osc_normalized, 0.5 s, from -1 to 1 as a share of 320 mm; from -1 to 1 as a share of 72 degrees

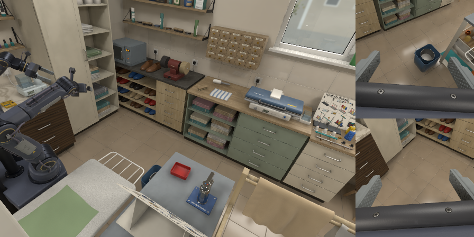R 390 -140 429, 65 54 -53, 64 -77 0, 110. L 390 139 429, 65 -54 -53, -64 -77 0, 110. Base. Camera -233 -1103 993, 73 36 -58, 49 -86 9

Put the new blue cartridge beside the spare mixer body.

[0.063, -0.054, -0.022, 0.005, -0.005, 0.000, -1.00, 0.002, 0.001, -0.001, 0.000, 0.000, 0.000, -1.00, -0.001, 0.000, 0.000]
